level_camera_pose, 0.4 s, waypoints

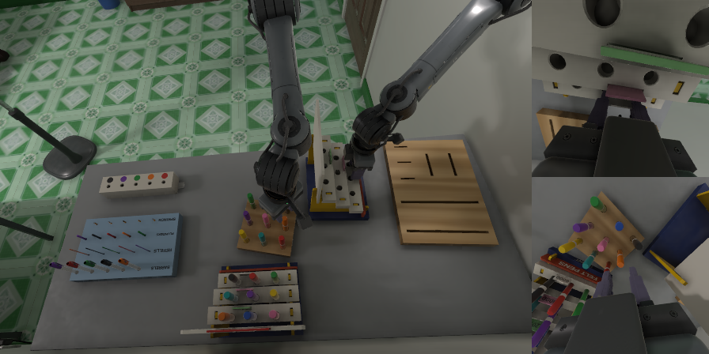R -20 667 253, 1 100 0, 73 -1 69, 32. L 199 754 414, 0 100 0, 3 0 100, 39. Base. Camera 838, -9 88 47, 100 10 0
R495667313501600500573499569032 L550688353500600500503500600039 B500500500

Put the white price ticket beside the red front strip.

L550689353499600500503500600056 B500501500
